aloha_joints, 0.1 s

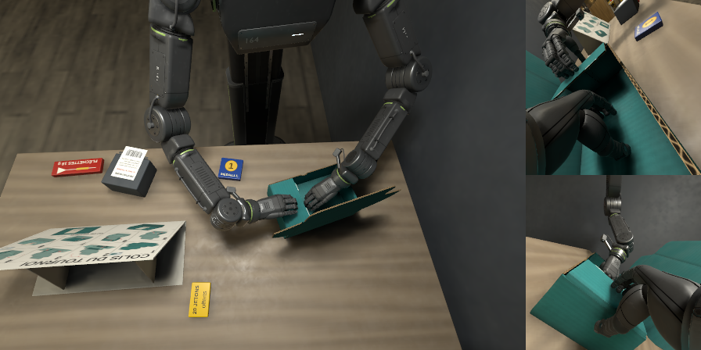R joints 25 23 -38 72 99 -67 -88, 456 -44 86, -3 46 -89, -6 88 46, 58, tips 13 4 104, 17 75 106, 3 75 105, -10 75 102, -23 76 91. L joints 33 38 -69 88 72 -40 -41, 427 93 15, 0 -1 -100, -26 96 -1, 56, tips 12 -7 105, 17 -71 106, 3 -80 105, -11 -80 103, -23 -81 89. Torso joints 852. Base. Camera 675 -186 829, -41 13 -90, 23 97 4
[0.575, 0.671, -1.207, 1.537, 1.251, -0.693, -0.712, 0.70, 0.012, -0.007, 0.105, 0.017, -0.071, 0.106, 0.003, -0.080, 0.105, -0.011, -0.080, 0.103, -0.023, -0.081, 0.089, 0.443, 0.406, -0.660, 1.264, 1.728, -1.176, -1.536, 0.72, 0.013, 0.004, 0.104, 0.017, 0.075, 0.106, 0.003, 0.075, 0.105, -0.010, 0.075, 0.102, -0.023, 0.076, 0.091, 0.852, 0.000, 0.000, 0.000]

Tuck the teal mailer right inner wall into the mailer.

[0.564, 0.657, -1.214, 1.499, 1.259, -0.680, -0.742, 0.85, 0.012, 0.000, 0.105, 0.018, -0.080, 0.106, 0.003, -0.080, 0.105, -0.011, -0.080, 0.103, -0.024, -0.082, 0.089, 0.480, 0.397, -0.709, 1.264, 1.657, -1.171, -1.486, 0.82, 0.013, 0.001, 0.104, 0.017, 0.078, 0.106, 0.003, 0.080, 0.105, -0.010, 0.079, 0.102, -0.024, 0.080, 0.090, 0.850, 0.000, 0.000, 0.000]
